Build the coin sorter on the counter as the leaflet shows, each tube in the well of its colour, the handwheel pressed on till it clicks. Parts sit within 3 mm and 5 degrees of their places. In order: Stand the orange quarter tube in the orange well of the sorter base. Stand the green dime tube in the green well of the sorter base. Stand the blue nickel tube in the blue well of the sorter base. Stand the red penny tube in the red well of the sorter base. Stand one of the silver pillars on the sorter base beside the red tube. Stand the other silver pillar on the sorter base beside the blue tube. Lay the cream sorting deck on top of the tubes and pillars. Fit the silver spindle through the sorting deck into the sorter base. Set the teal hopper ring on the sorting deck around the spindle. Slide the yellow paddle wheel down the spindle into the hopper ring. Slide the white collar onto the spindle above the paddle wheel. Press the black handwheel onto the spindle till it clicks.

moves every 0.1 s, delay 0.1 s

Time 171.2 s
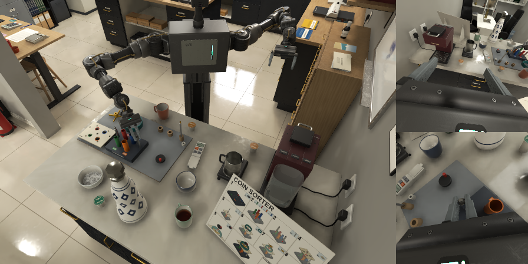C548 R418746454536570439414500449015e352690542 L611684532465536414409508540110e639667655

R500505500
R501505500
R501505500
R501505500
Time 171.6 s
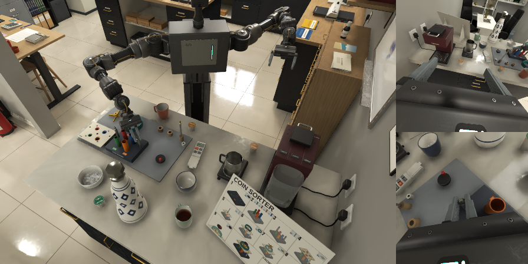C548 R418748453536571439414500449015e352690542 L610684532465536414409508540110e639667655

hold
R500501500
hold
hold
R500500500500500500515
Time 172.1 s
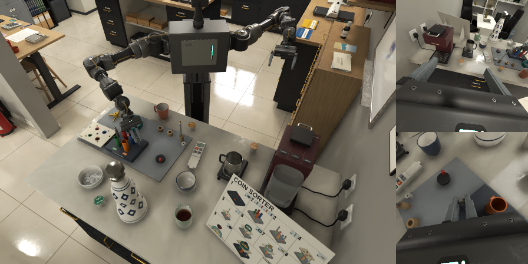C548 R418749454537571439414500449015e352691542 L611684532465536414409508540110e639667655

hold
hold
hold
R500498500
R500493500
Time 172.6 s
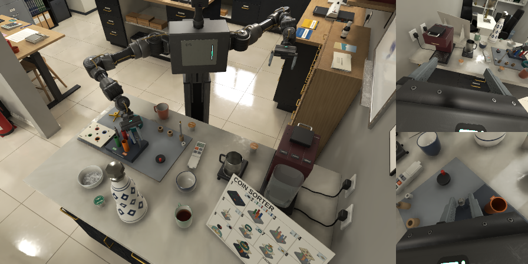C548 R418749453537571439414500449030e352691542 L611684532465536414409508540110e639667655

R501489500
R500488500
R500491500
hold
